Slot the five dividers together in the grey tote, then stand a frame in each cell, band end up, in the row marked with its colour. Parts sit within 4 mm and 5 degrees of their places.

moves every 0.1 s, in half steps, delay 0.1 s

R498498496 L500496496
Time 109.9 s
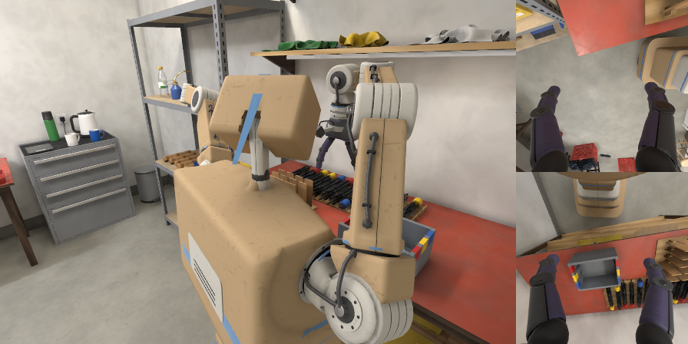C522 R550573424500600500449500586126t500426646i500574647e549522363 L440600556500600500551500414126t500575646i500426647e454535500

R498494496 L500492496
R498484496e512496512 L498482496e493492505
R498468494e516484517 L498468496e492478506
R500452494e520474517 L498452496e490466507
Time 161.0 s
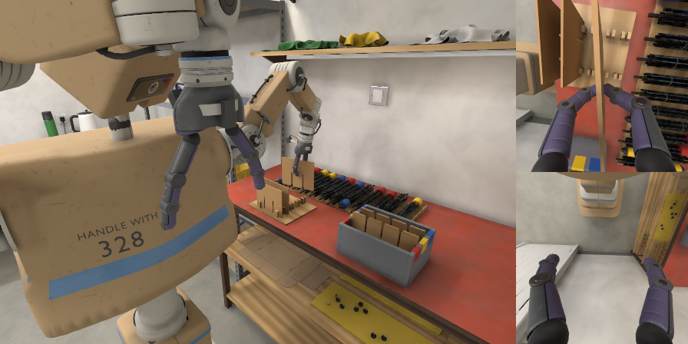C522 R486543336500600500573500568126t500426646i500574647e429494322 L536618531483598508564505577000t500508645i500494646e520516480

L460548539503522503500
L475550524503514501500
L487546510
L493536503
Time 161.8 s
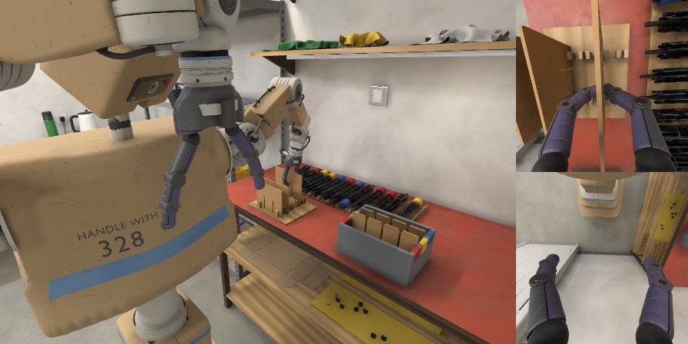C522 R486543336500600500573500568126t500426646i500574647e429494322 L528633539483598513574504567000t500508645i500494646e520528486

hold
hold
L499498498
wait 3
L497496499499500498500
L497496499501502497500
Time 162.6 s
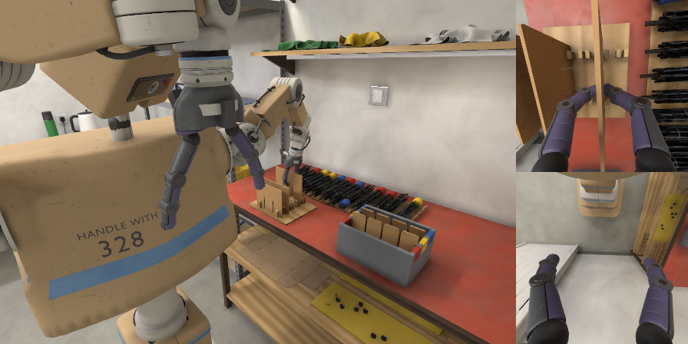C522 R486543336500600500573500568126t500426646i500574647e429494322 L529633539483598513574504567000t500508645i500494646e520528486

hold
L497498499
L498502501
L498504501
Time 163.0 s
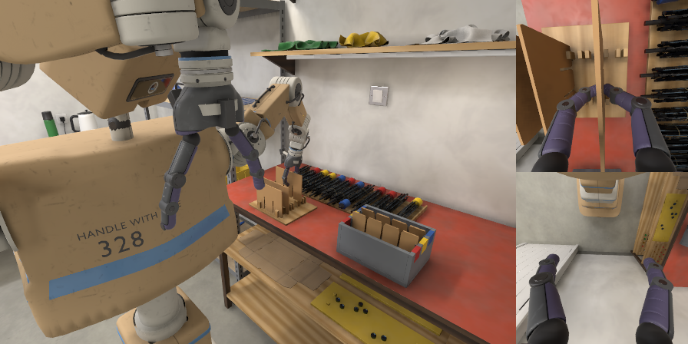C522 R486543336500600500573500568126t500426646i500574647e429494322 L529633539484598514575503566000t500508645i500494646e520527486

L497506499
L497506499
L497508499
L496508500
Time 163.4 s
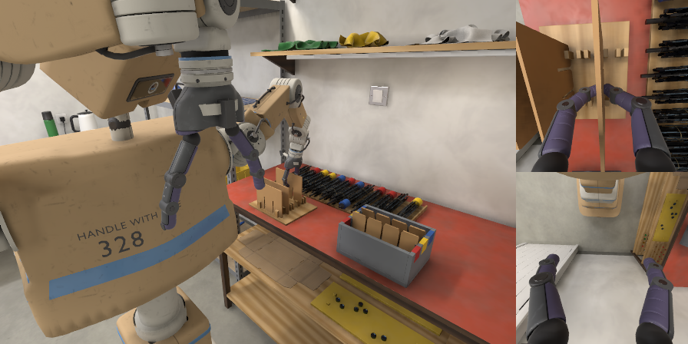C522 R486543336500600500573500568126t500426646i500574647e429494322 L529635539484598514575503566000t500508645i500494646e520528486

L497510499
L497508499
L497508499
L497508499
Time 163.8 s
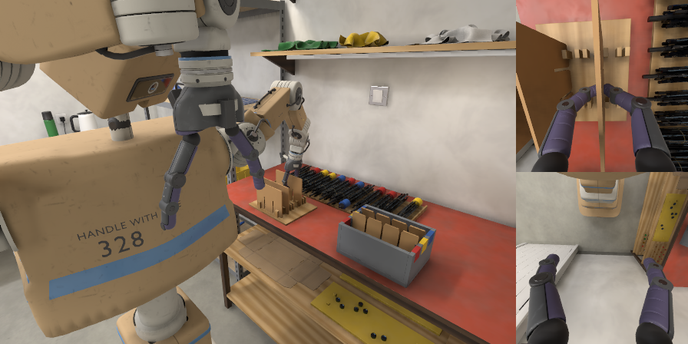C522 R486543336500600500573500568126t500426646i500574647e429494322 L529637539484598514575503566000t500508645i500494646e520530487

L497508499
L496508500
L496508500
L497506499
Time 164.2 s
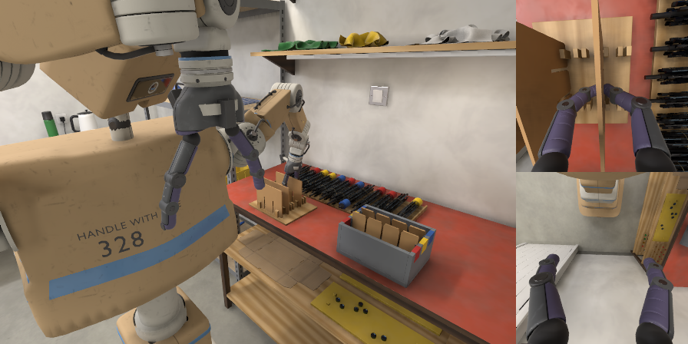C522 R486543336500600500573500568126t500426646i500574647e429494322 L529640539484598514575503566000t500508645i500494646e521532487

L497502499
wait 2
Lt500491496i500514493
L497498499t500500501i500501500
L497496499t500502500i500498500
L497494499t500504500i500496500
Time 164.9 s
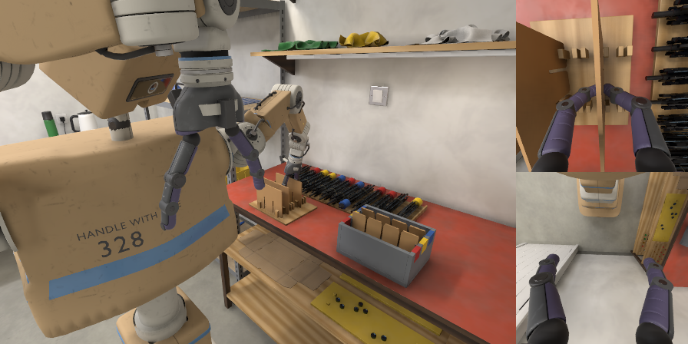C522 R486543336500600500573500568126t500426646i500574647e429494322 L529641539484598514575503566000t500509646i500492646e521533487

Lt500508499i500491500
L497490499t500508500i500491500
L497468499t500505500i500494500
L497442499t500501500
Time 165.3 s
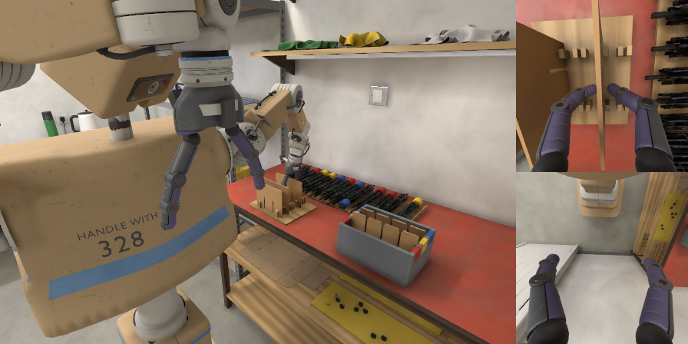C522 R486543336500600500573500568126t500426646i500574647e429494322 L529640538484598514575503566016t500517646i500484646e521533487

L496420502
L497414499
L505416496499500498500
L516428491
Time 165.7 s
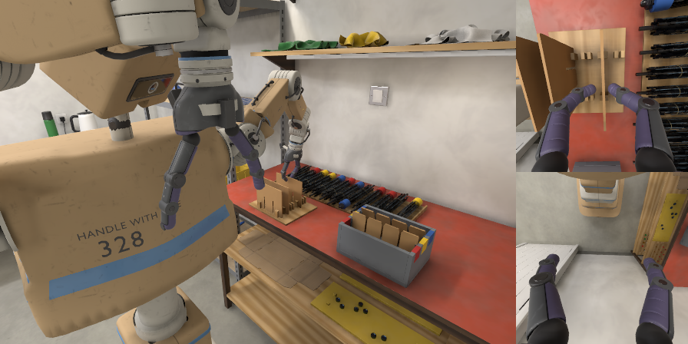C522 R486543336500600500573500568126t500426646i500574647e429494322 L529624538484598514575502566018t500518646i500483646e519522484

L542444480503498497500
L567456468504496494500
L585466453506496493500
L592470446505496491500
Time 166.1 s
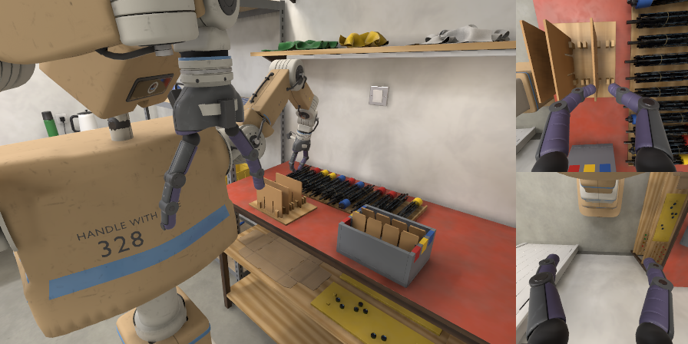C522 R486543336500600500573500568126t500426646i500574647e429494322 L539614534487598516574499567017t500517646i500483646e520514479

L594476439503494492500
L592484431503492492500
L584494426501492491500
L581500418501494491500
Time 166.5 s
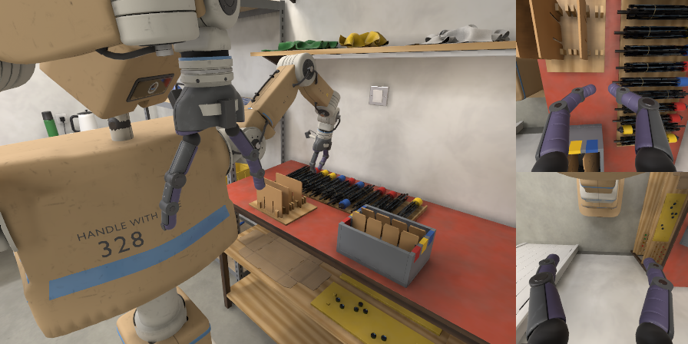C522 R486543336500600500573500568126t500426646i500574647e429494322 L559610520491598519571493570017t500517646i500483646e527511471

L572504413501496491500
L569506406501496491500
L562506404502498490500
L559506399502500490500
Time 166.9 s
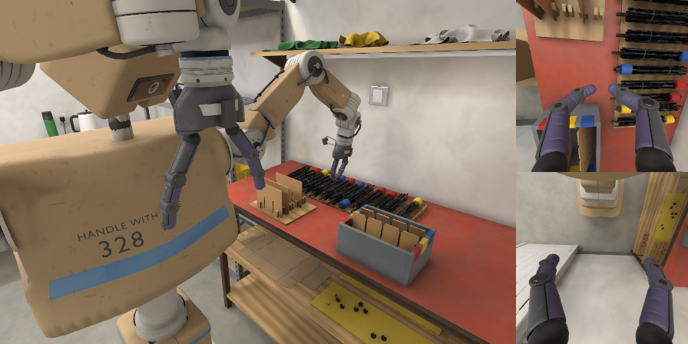C522 R486543336500600500573500568126t500426646i500574647e429494322 L574611502496598520568488572017t500517646i500483646e532510466

L554506397501502491500
L550504397501502491500
L544504394501504491500
L541502391503506492500
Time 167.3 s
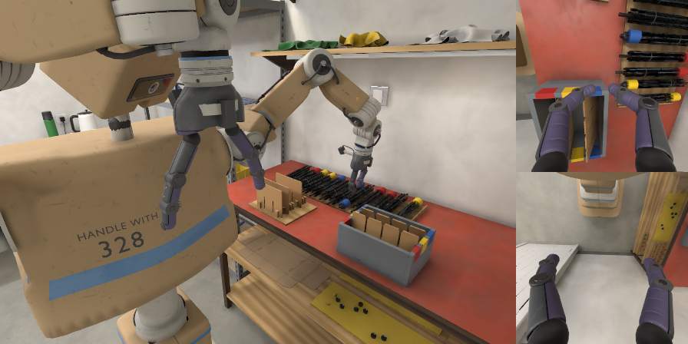C522 R486543336500600500573500568126t500426646i500574647e429494323 L586613481502598522568482571017t500517646i500483646e537510459

L537500393503508492500e530502448
L535500394503508492500
L528500412501506493500
L520500435500506494500
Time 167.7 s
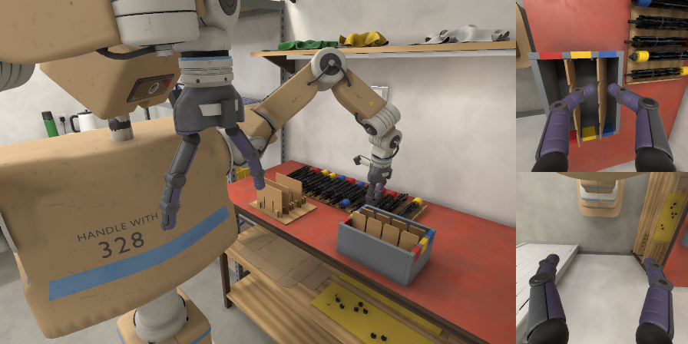C522 R486543335500600500573500568126t500426646i500574647e429494323 L594614459508597524570477567017t500517646i500483646e542510449

L509498466
hold
L497496499
hold
